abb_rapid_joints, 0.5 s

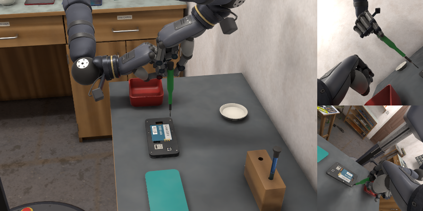R joints 73 5 -101 50 114 -99 -145, 480 -36 1027, -8 11 -99, -99 -14 6, 0, tips 15 38 124, 17 62 125, 7 45 62, -10 43 56, -22 42 51. L joints 19 19 -85 80 -77 -87 107, 474 78 961, 84 22 -49, -51 4 -86, 0, tips 21 -44 81, 17 -48 124, 6 -44 74, -10 -40 66, -23 -38 60. Torso joints 920. Base. Camera 509 -868 1489, -6 83 -56, 100 7 -1
T_ROB_R: MoveAbsJ [73.3,4.6,-100.5,50.0,114.2,-99.1,-145.2], vmax, fine, tool0;
T_ROB_R: g_MoveTo 0.4;
T_ROB_R: Set_thumb [14.9,38.1,123.9];
T_ROB_R: Set_index [16.7,62.3,125.1];
T_ROB_R: Set_middle [7.0,44.7,62.5];
T_ROB_R: Set_ring [-10.3,43.0,55.7];
T_ROB_R: Set_little [-22.1,42.2,51.0];
T_ROB_L: MoveAbsJ [18.7,19.2,-84.6,80.3,-76.7,-86.7,107.3], vmax, fine, tool0;
T_ROB_L: g_MoveTo 0.0;
T_ROB_L: Set_thumb [21.1,-44.0,80.6];
T_ROB_L: Set_index [17.2,-47.9,124.4];
T_ROB_L: Set_middle [6.1,-43.7,74.1];
T_ROB_L: Set_ring [-10.2,-40.4,66.4];
T_ROB_L: Set_little [-22.6,-38.3,60.1];
Set_torso [919.9];
Set_base [0.0,0.0,0.0];

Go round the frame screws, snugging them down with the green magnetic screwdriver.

T_ROB_R: MoveAbsJ [73.2,0.7,-102.2,46.5,110.3,-102.8,-153.8], vmax, fine, tool0;
T_ROB_R: g_MoveTo 0.0;
T_ROB_R: Set_thumb [18.3,60.0,115.0];
T_ROB_R: Set_index [19.4,41.7,117.1];
T_ROB_R: Set_middle [6.9,44.8,62.5];
T_ROB_R: Set_ring [-10.6,42.4,56.2];
T_ROB_R: Set_little [-21.7,42.3,51.1];
T_ROB_L: MoveAbsJ [18.7,19.2,-84.5,80.2,-76.7,-86.7,107.3], vmax, fine, tool0;
T_ROB_L: Set_thumb [21.1,-43.9,80.6];
T_ROB_L: Set_index [16.8,-47.8,125.0];
T_ROB_L: Set_middle [5.9,-43.9,74.8];
T_ROB_L: Set_ring [-9.9,-40.3,66.1];
T_ROB_L: Set_little [-22.6,-38.4,60.0];
Set_base [0.2,-0.1,0.0];
